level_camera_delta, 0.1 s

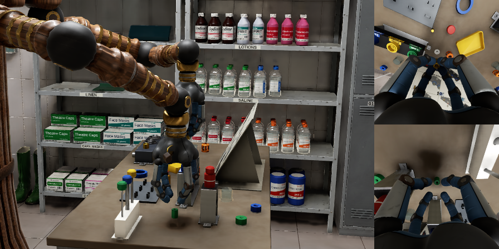R -27 530 1492, 0 100 0, -56 0 83, 39, tips 0 -30 179, 29 0 179, 0 29 179, -29 0 179. L 4 415 1833, 0 100 1, -86 0 51, 13, tips 0 15 178, 16 0 178, 0 -17 178, -17 0 177. Base. Camera 601, 0 21 98, 100 -1 0

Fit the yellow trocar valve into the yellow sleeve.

R500500500500500500501t500500500i500500500m500500500r500500500 L506488450499500500487t500486492i483501490m502519489r516499491 B500500500
